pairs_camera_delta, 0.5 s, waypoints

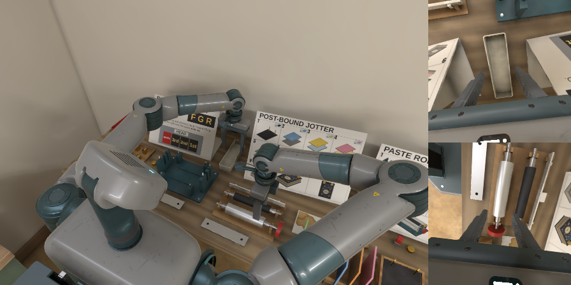R 162 234 1028, 2 73 69, 46 -62 64, 60. L 86 22 1325, 2 73 68, -90 -29 34, 76. Base. Camera 992, -2 -73 -68

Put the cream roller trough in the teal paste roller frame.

R: position x=+0 y=+0 z=+0 rotation rx=+0.0 ry=-0.1 rz=+0.0 | L: position x=+1 y=+31 z=+31 rotation rx=+0.0 ry=-0.4 rz=-0.2 | base forward=+0 left=+0 turn_left=+0.0
